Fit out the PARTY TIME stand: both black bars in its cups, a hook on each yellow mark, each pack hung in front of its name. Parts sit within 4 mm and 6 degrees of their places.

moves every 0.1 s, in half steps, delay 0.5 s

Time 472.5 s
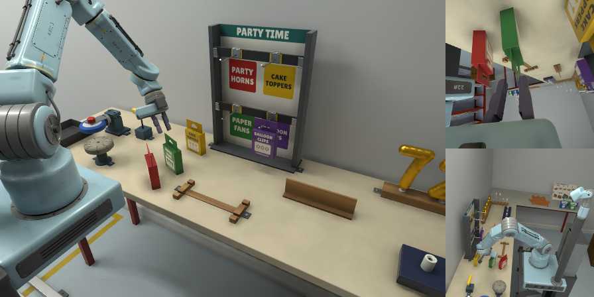C531 R454616472536581454580500561021e395509470

hold
R500498500500500500479
R500500500
hold
hold
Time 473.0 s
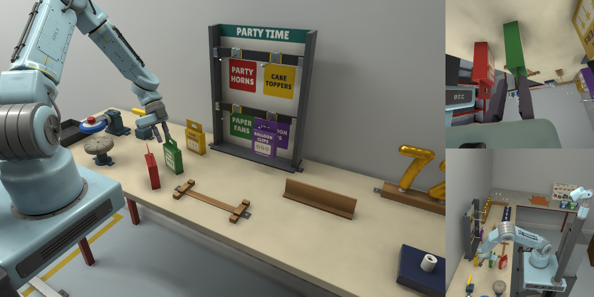C531 R453622472536581454579500561021e395513474

hold
hold
R500480500
R502460499
R506448498
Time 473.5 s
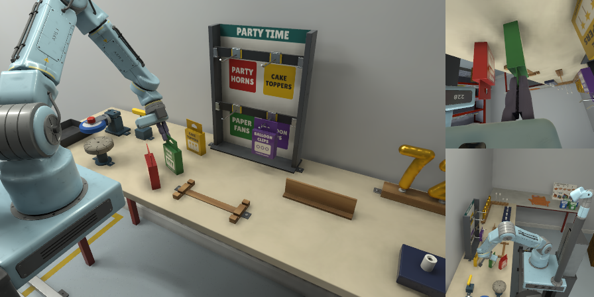C531 R453622472536581454579500561002e395513474

R512446498500496500500
R533456492500490500500
R556468485501484497500
R580476479501480497500
R590478477501476497500
